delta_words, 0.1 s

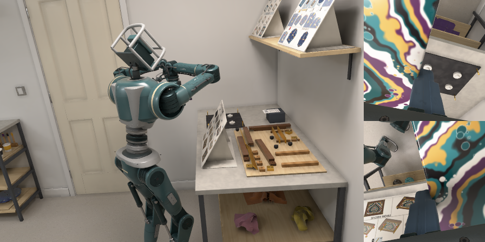R -87 455 1718, 0 100 0, 2 0 100, 0. L -86 455 1975, 35 94 0, 1 -1 100, 0. Base. Camera 770, -3 33 94, 99 11 0

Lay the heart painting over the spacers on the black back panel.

R right 0 tipaway 0 open 1 L up 1 near 1 B503502500
